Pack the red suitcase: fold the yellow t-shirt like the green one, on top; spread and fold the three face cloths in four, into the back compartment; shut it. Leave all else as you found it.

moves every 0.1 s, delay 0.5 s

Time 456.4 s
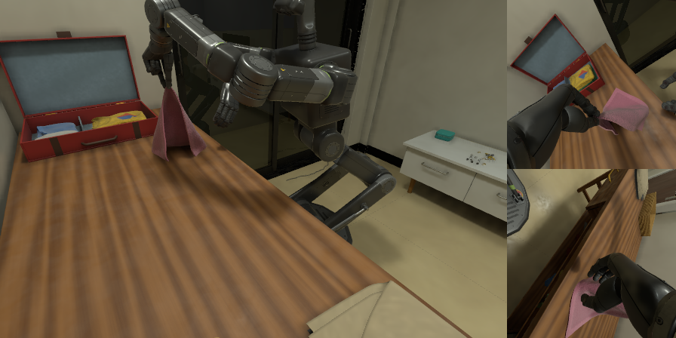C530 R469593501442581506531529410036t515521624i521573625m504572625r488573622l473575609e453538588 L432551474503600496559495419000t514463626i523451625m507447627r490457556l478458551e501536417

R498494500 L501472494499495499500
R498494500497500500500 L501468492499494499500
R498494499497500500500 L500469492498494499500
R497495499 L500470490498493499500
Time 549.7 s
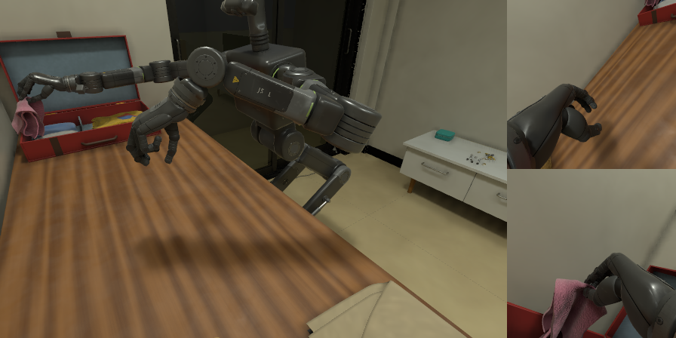C530 R298569494427558464448419475004t514533625i521552626m503553627r487548622l472549609e398562577 L448569381490599498598510519030t515476625i524431625m506431625r490460566l479461559e550551384

R499506516
R500506516
R501505515500500499500
R502506515
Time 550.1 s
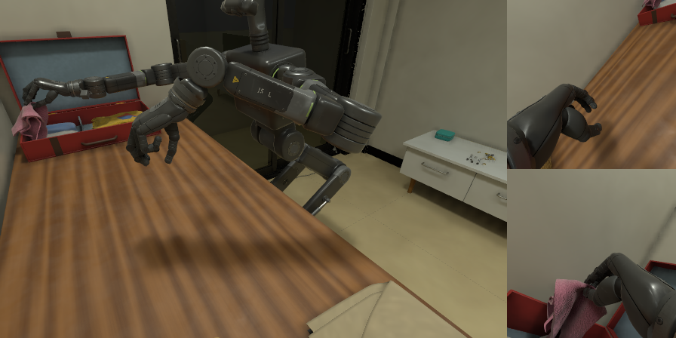C530 R299574496427558464448419475004t514533625i521552626m503553627r487548622l472549609e399566579 L448569381490599498598510519030t515476625i524431625m506431625r490460566l479461559e550551384

R504505515501500499500
R505506515501500499500
R505504511501500499500
R503503508
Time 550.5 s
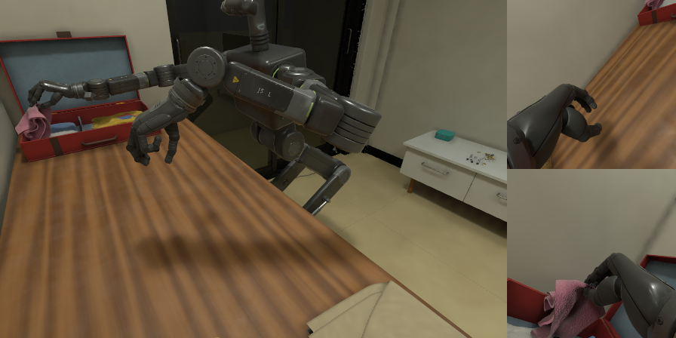C530 R299577501427558464448418475004t514533625i521552626m503553627r487548622l472549609e400568583 L448569381490599498598510519030t515476625i524431625m506431625r490460566l479461559e550551384

R502500504500500499500
hold
hold
hold
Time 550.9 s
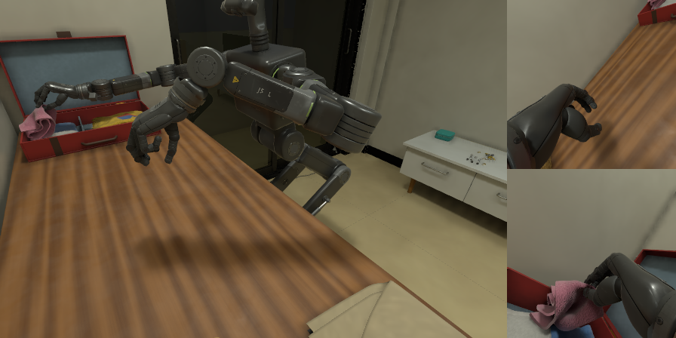C530 R299580507428559465447419474004t514533625i521552626m503553627r487548622l472549609e402568588 L448569381490599498598510519030t515476625i524431625m506431625r490460566l479461559e550551384

hold
hold
hold
R502499501501502501500
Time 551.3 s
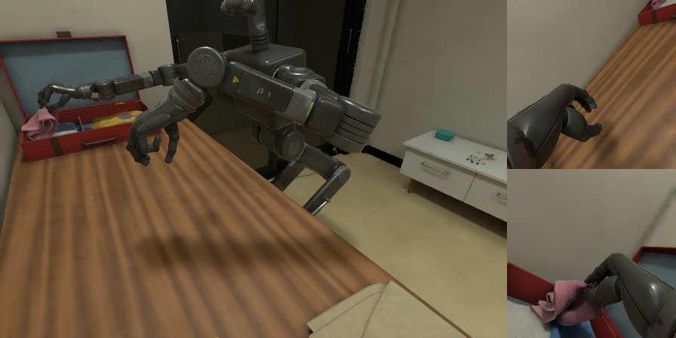C530 R300581509429561465445420474004t514533625i521552626m503553627r487548622l472549609e402568590 L448569381490599498598510519030t515476625i524431625m506431625r490460566l479461559e550551384

R503498501503504502500
R504498500505507503500
R504498500506508504500e498496496
R504498500506509505500
R504498501506509505500
R504498501507509505500
R504499501507509504500
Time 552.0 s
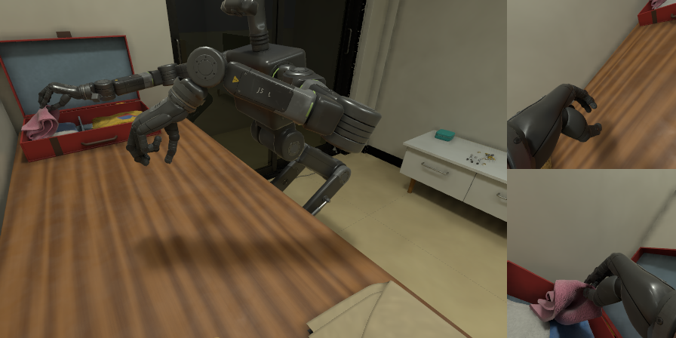C530 R301581510427560468446420474004t514533625i521552626m503553627r487548622l472549609e402568589 L448569381490599498598510519030t515476625i524431625m506431625r490460566l479461559e550551384

R504498501507509504500
R504498501506509504500
R503498501505508504500
R502499500504506503500
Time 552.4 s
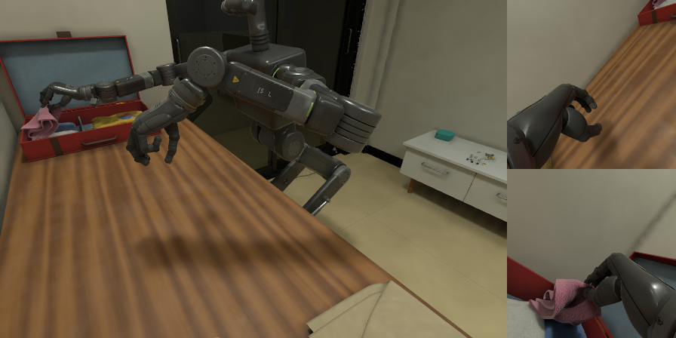C530 R302581510420558483448419473004t514533625i521552626m503553627r487548622l472549609e402567588 L448569381490599498598510519030t515476625i524431625m506431625r490460566l479461559e550551384

hold
R501499501
hold
hold
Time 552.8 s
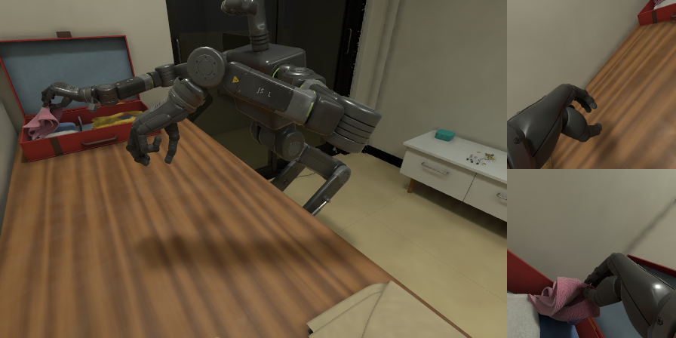C530 R303580511416554498449419472004t514533625i521552626m503553627r487548622l472549609e401568585 L448569381490599498598510519030t515476625i524431625m506431625r490460566l479461559e550551384

hold
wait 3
R500497500500497500500
R499495500500495500500
R497492501501491500500
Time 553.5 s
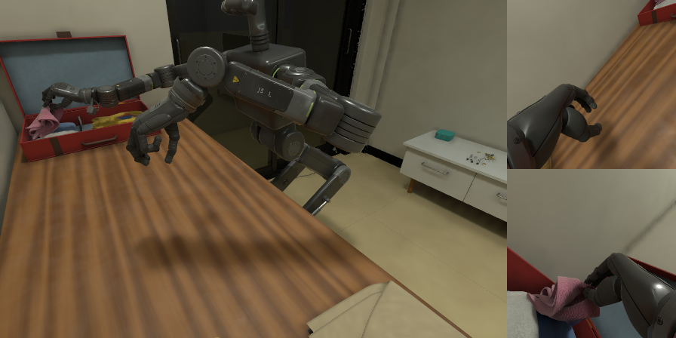C530 R303580511415552503449419472004t514533625i521552626m503553627r487548622l472549609e400568583 L448569381490599498598510519030t515476625i524431625m506431625r490460566l479461559e550551384

R496491501501489499500
R496490501502488499500
R496491500502488499500
R496491500502488500500
R496491500501488500500
R496490500501488499500
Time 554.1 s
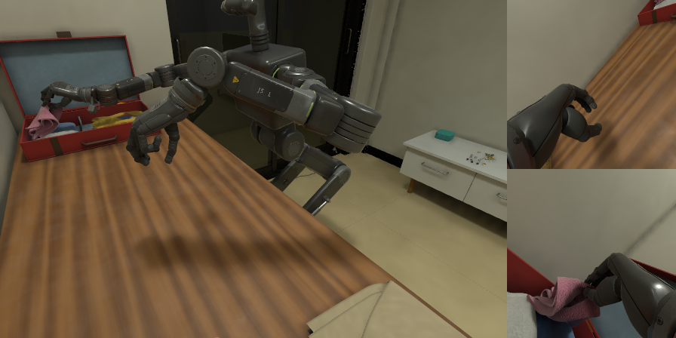C530 R302579511415553498451419468004t514533625i521552626m503553627r487548622l472549609e401568585 L448569381490599498598510519030t515476625i524431625m506431625r490460566l479461559e550551384

R496490501501488499500
R497492500501490499500
R498494500501493500500
hold
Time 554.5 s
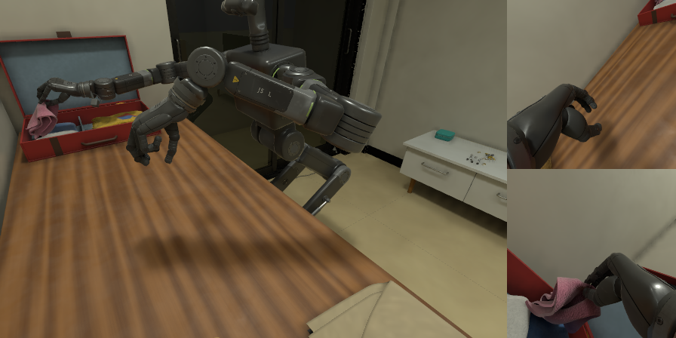C530 R300576510417554486456421458004t515533625i521552626m503552627r487548622l472549609e401565588 L448569381490599498598510519030t515476625i524431625m506431625r490460566l479461559e550551384

hold
hold
hold
hold
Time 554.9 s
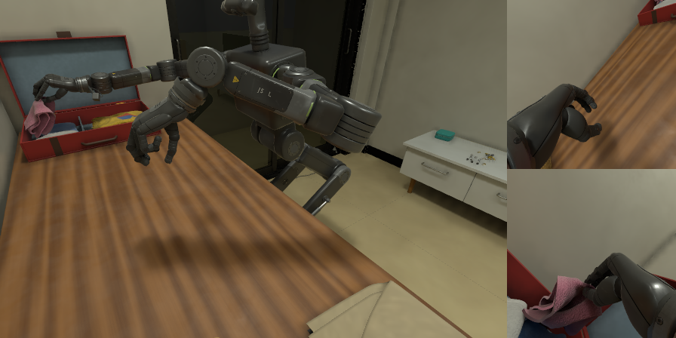C530 R299573510421555474462422451004t516533625i521552626m503552627r488548622l472549609e402563590 L448569381490599498598510519030t515476625i524431625m506431625r490460566l479461559e550551384

hold
R501498500
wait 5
R502497499502500501500
R503495498505500503500
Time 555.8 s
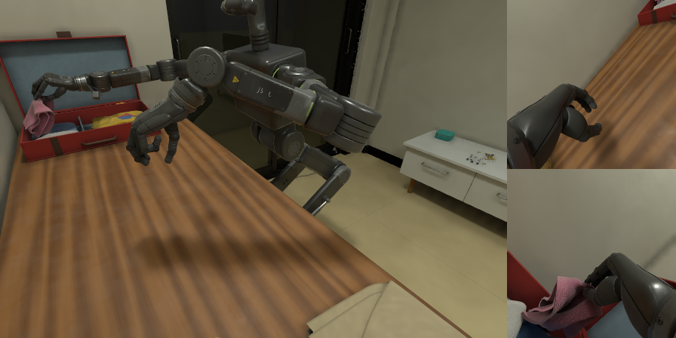C530 R298573509422555472463422449004t516533625i521552626m503552627r488548622l472549609e401563590 L448569381490599498598510519030t515476625i524431625m506431625r490460566l479461559e550551384

R505493497507500505500
R506492496509500506500e499487500
R507491495510499506500
R506490495510500506500
R505493496508500505500
R504495498506500504500
hold
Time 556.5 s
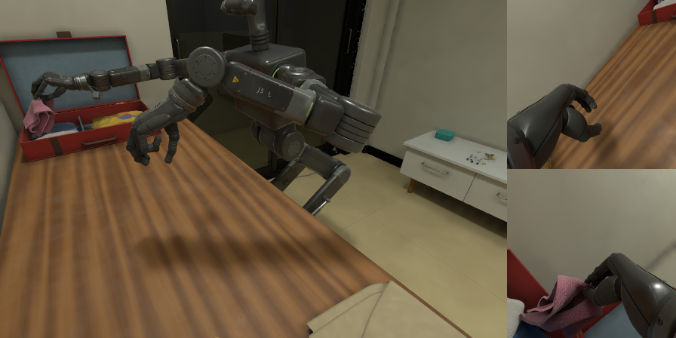C530 R299571509420554475466424445004t516533625i521552626m503552627r488548622l472549609e401561590 L448569381490599498598510519030t515476625i524431625m506431625r490460566l479461559e550551384

R502498500
hold
hold
hold
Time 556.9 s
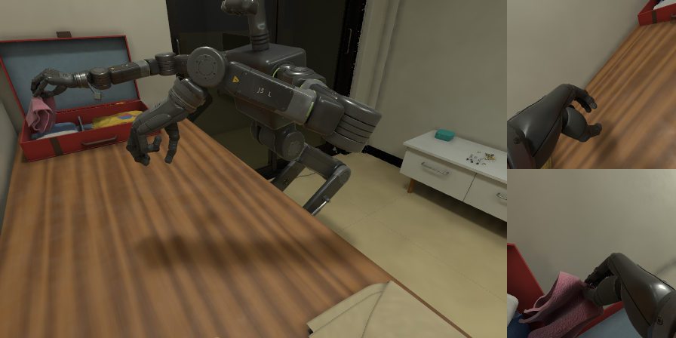C530 R301569507416551482471429436004t516533625i521552626m503552626r488547622l472549609e401556590 L448569381490599498598510519030t515476625i524431625m506431625r490460566l479461559e550551384

hold
hold
hold
hold
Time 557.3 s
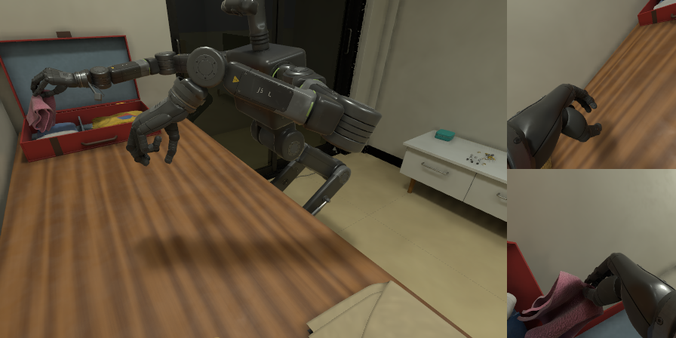C530 R301568506415550483473430434004t517533625i521552626m503552626r488547622l472549609e401555590 L448569381490599498598510519030t515476625i524431625m506431625r490460566l479461559e550551384

hold
hold
hold
R502496502500501498500
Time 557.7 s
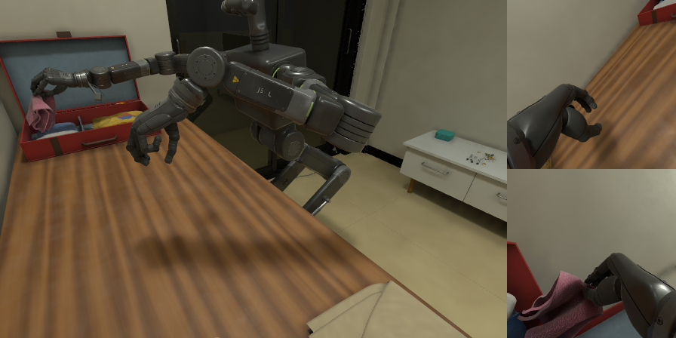C530 R301568506415550483473430434004t516533625i521552626m503552626r488547622l472549609e401555590 L448569381490599498598510519030t515476625i524431625m506431625r490460566l479461559e550551384

R503494503499501495500
R504492505498502492500
R506492507497503489500
R506492507497504488500
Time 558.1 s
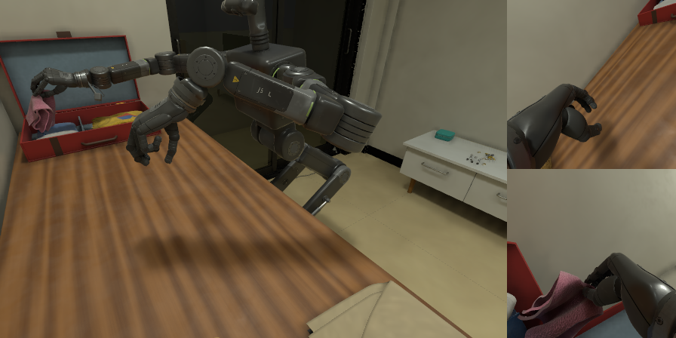C530 R301568506415550483473430434004t516533625i521552626m503552626r488547622l472549609e401555590 L448569381490599498598510519030t515476625i524431625m506431625r490460566l479461559e550551384

R507493507497504488500
R506494507497504488500
R506495507497504488500
R506495507496504487500
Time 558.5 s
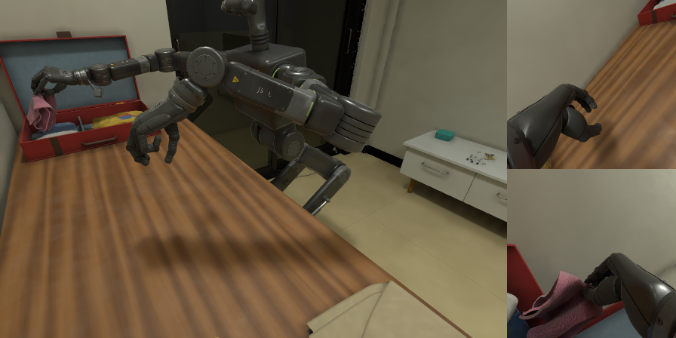C530 R302567507418555483468431435004t516533625i521552626m503552626r488547622l472549609e401551590 L448569381490599498598510519030t515476625i524431625m506431625r490460566l479461559e550551384

R507496506497503487500
R507497506497503487500
R506498506498502487500
R506499506498502487500e503487498
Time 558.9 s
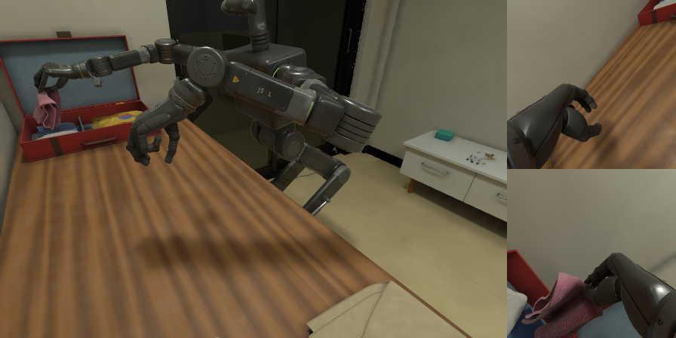C530 R305565510427566485453435440004t516533625i521552626m503551626r488547622l472549609e402541592 L448569381490599498598510519030t515476625i524431625m506431625r490460566l479461559e550551384

R506499506498502487500e502493499
R507501507498502487500
R506502507498501487500e500498499
R506502505498501487500e499501498
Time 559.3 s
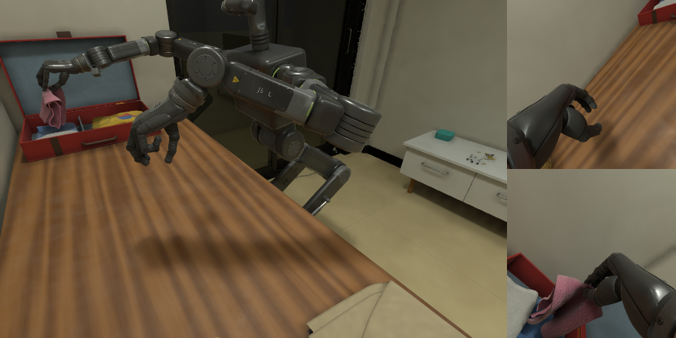C530 R307565512439577485440442445004t516532625i521551626m503551626r488547622l472549609e404534592 L448569381490599498598510519030t515476625i524431625m506431625r490460566l479461559e550551384

R506504505498501487500e499502498
R506503504499501489500
R504501503499501492500
R503500502
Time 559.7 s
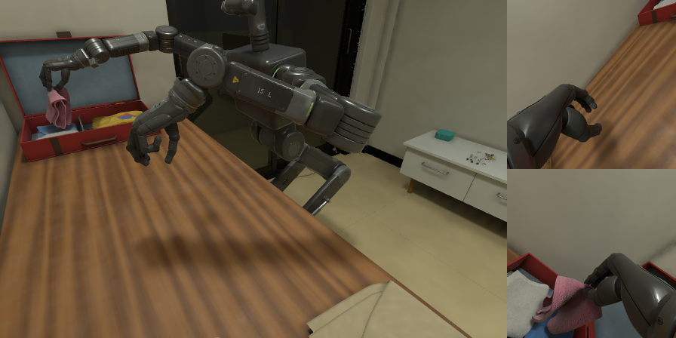C530 R310565515453587484429452448004t516532625i521551626m503551626r488547622l472549609e405530591 L448569381490599498598510519030t515476625i524431625m506431625r490460566l479461559e550551384

hold
hold
hold
hold
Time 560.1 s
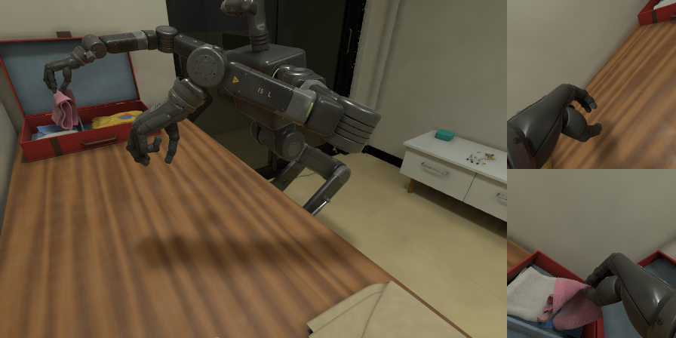C530 R312567517468593482422463450004t516532625i521551626m503551625r488547622l472549609e405530591 L448569381490599498598510519030t515476625i524431625m506431625r490460566l479461559e550551384

hold
hold
hold
hold
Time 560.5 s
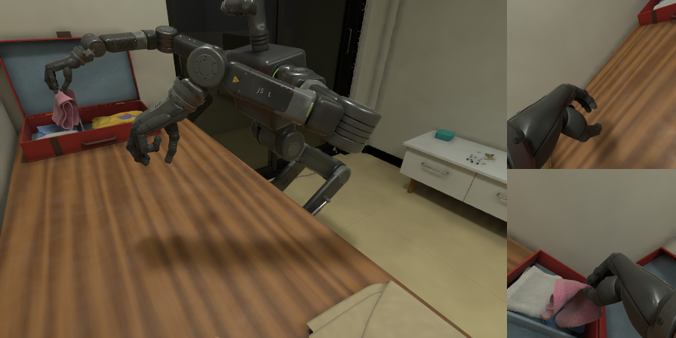C530 R313568517471594482420466451004t516532625i521551626m503551625r488547622l472549609e404530591 L448569381490599498598510519030t515476625i524431625m506431625r490460566l479461559e550551384

hold
hold
hold
hold
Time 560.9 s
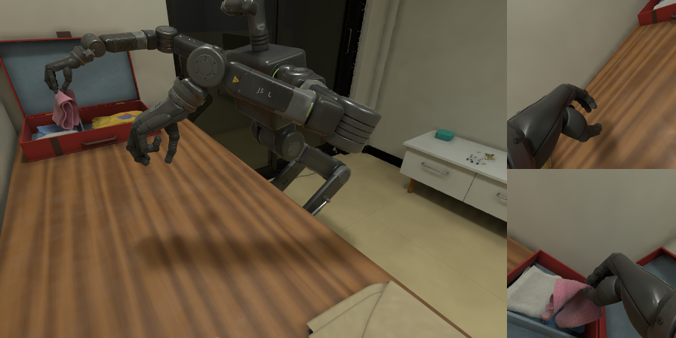C530 R313568517471594482420465451004t516532625i521551626m503551625r488547622l472549609e404530591 L448569381490599498598510519030t515476625i524431625m506431625r490460566l479461559e550551384

R505497503500500499500
R508497505501500498500
R513496508501500498500
R515496510502500497500
R517496512502500496500
R516496512503500496500
R516499511503500495500
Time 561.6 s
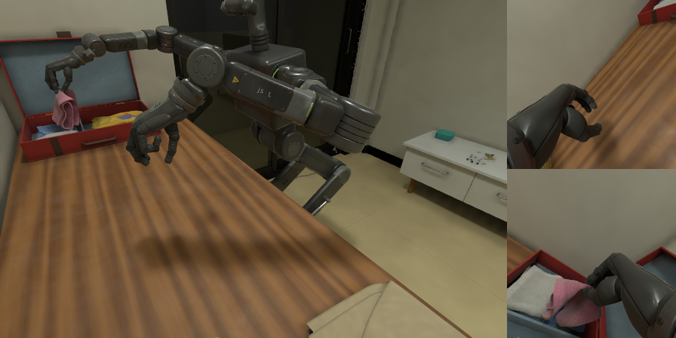C530 R313568517471594482420466451004t516532625i521551626m503551625r488547622l472549609e405530591 L448569381490599498598510519030t515476625i524431625m506431625r490460566l479461559e550551384

R515501511504500494500
R512507509504500493500
R509512507504499493500e499498498
R503516503504499493500
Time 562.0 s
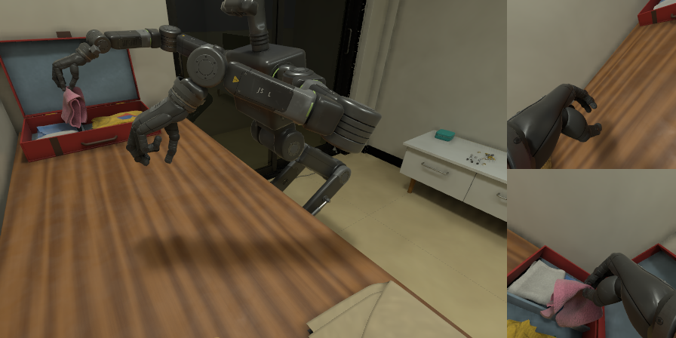C530 R319567521475596484419471450003t516532625i521551626m503550625r488547622l472549609e407530596 L448569381490599498598510519030t515476625i524431625m506431625r490460566l479461559e550551384

R498516499503500495500
R493516495503500496500
R490514493502500497500
R488513492
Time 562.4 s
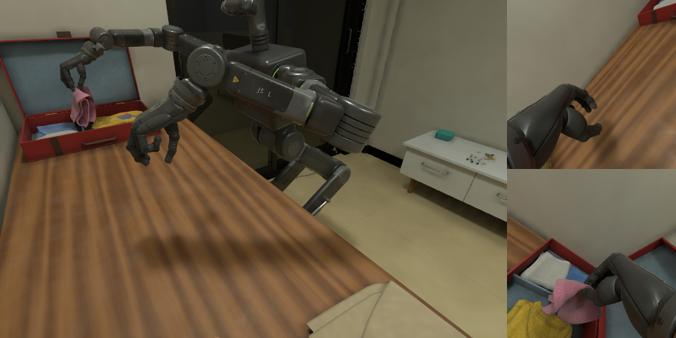C530 R325568525483598489417480449003t516532625i521550626m503550625r488547622l472549609e409530599 L448569381490599498598510519030t515476625i524431625m506431625r490460566l479461559e550551384

R488512492
R488511492
R487511492
R487510492
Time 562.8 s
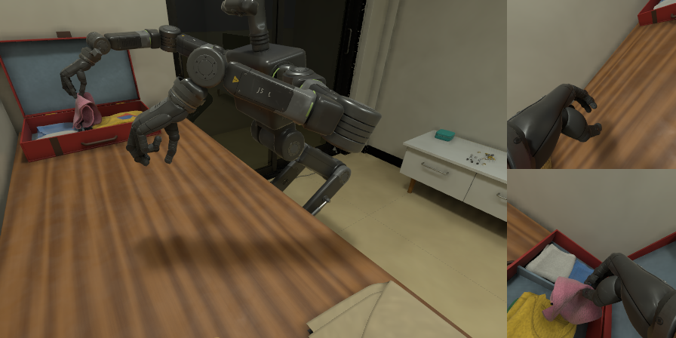C530 R323575525490599494416488447003t516532625i521550626m503550625r488547622l472549609e407530596 L448569381490599498598510519030t515476625i524431625m506431625r490460566l479461559e550551384

R487509492500500501500
R487509492499500502500
R487509492
R487509492498500503500
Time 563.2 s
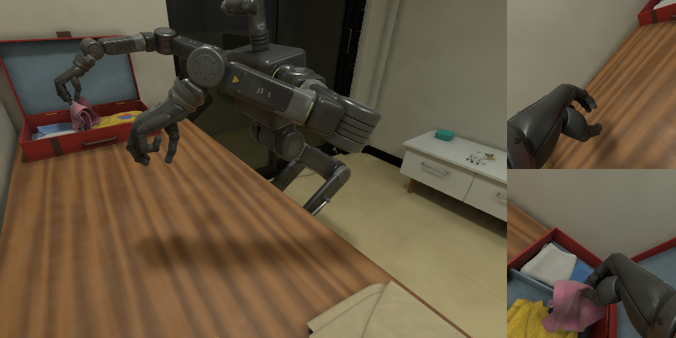C530 R319580522491599494416489448003t516532625i521550626m503550625r488547622l472549609e403532589 L448569381490599498598510519030t515476625i524431625m506431625r490460566l479461559e550551384

R486508491498500504500e494506483
R486508491498500504500
R486507492498500504500
R489505493498501503500
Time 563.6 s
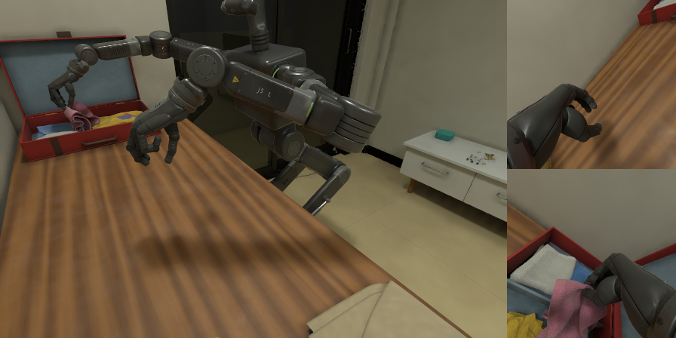C530 R313585518490599493416488447003t516532625i521550626m503550625r488547622l472549609e400535583 L448569381490599498598510519030t515476625i524431625m506431625r490460566l479461559e550551384

R493503496
R497500498499500501500
hold
R501499500
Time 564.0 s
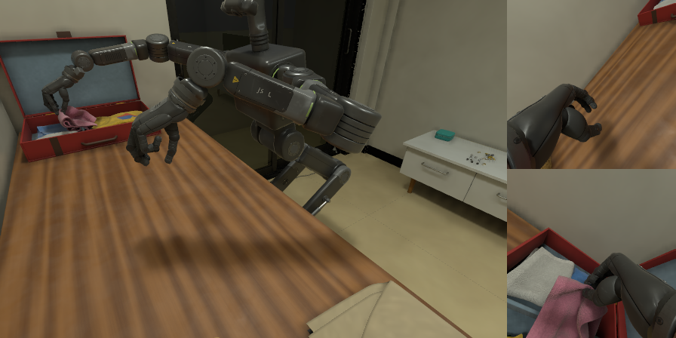C530 R307588515486599491416484448003t516532625i521550626m503550625r488547622l472549609e398537577 L448569381490599498598510519030t515476625i524431625m506431625r490460566l479461559e550551384

hold
hold
hold
hold
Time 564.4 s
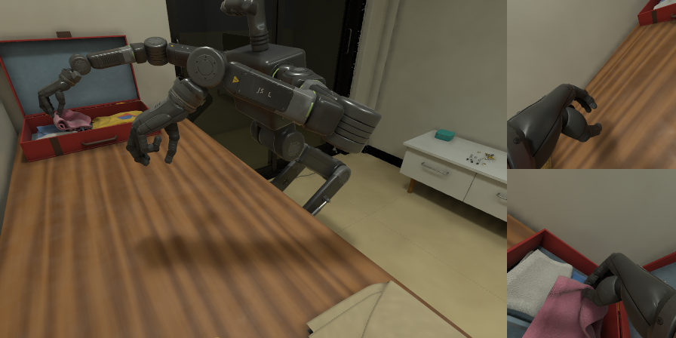C530 R304590513483598489417480448003t516532625i521550626m503550625r488547622l472549609e397540573 L448569381490599498598510519030t515476625i524431625m506431625r490460566l479461559e550551384

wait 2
R498499499499500501500
R495499497499500502500
R491500494499500503500
R488501492498500503500
R487503492498500503500
R487504492498500503500
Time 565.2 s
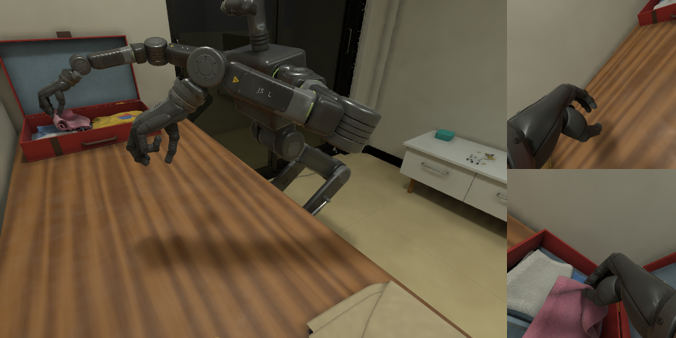C530 R304590513483598489417480448003t516532625i521550626m503550625r488547622l472549609e397540573 L448569381490599498598510519030t515476625i524431625m506431625r490460566l479461559e550551384

R487504492498500504500
R488506493498500503500
R491505495498501503500t501521493
R495505496
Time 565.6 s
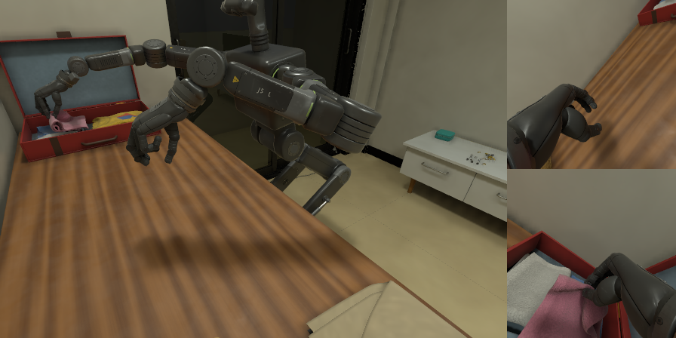C530 R300591510480597488417477449003t516532625i521551626m503550625r488547622l472549609e396543569 L448569381490599498598510519030t515476625i524431625m506431625r490460566l479461559e550551384

hold
R500500500
hold
hold
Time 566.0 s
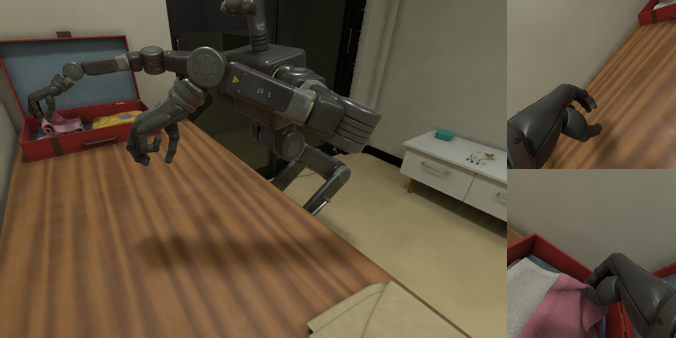C530 R295592507477596486419473449003t516532625i521551626m503550626r488547622l472549609e395548560 L448569381490599498598510519030t515476625i524431625m506431625r490460566l479461559e550551384

hold
hold
R502497500t501517495i500493498m501498499r499503500l499503501
R501496500t500504498i501509501m501509500r499514501l498512501
